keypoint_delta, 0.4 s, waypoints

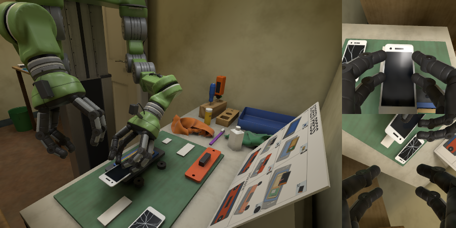R -181 218 328, 39 88 -26, 92 -35 18, 49, tips 18 -33 146, 18 32 147, -18 32 147, -18 -33 147. L -116 316 394, -44 63 -64, -82 0 57, 33, tips 18 25 147, 18 -25 146, -18 -28 147, -18 27 148. Base. Camera 430, 2 40 92, 100 -4 0

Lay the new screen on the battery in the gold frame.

R500500501496501498504498500t500500500i500500500m500500500r500500500 L512506600495500505502500499t500500500i500500500m500510497r500490497 B500500500
